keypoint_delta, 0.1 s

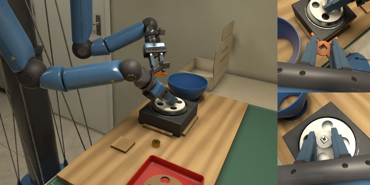R 129 443 824, 67 65 37, 49 0 -87, 32. L 93 391 979, 17 67 -72, -97 0 -23, 29. Base. Camera 557, 1 46 89, 100 -2 0

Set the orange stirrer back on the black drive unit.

R500510500505499491496499509 L500500500527500506473500493 B500500500
